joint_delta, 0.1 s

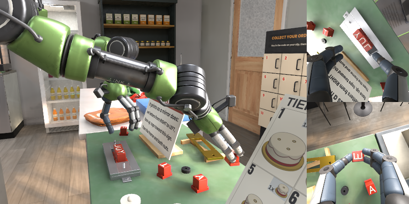R joints -8 6 67 54 -45 54, 603 -95 80, 60 0 -80, -1 -100 0, 21, tips 0 -19 145, 12 19 146, -12 19 147. L joints -28 -13 101 1 -112 -9, 326 72 106, 18 -23 -96, -78 55 -28, 71, tips 0 45 145, 12 -43 146, -12 -44 146. Torso joints 803. Base. Camera 344 -605 328, 12 97 -21, 99 -12 -2

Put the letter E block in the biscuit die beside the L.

R524478537516367403485t500508498i500493498m500493498 L491493521448515371501t500500500i500500500m500500500 B500500500
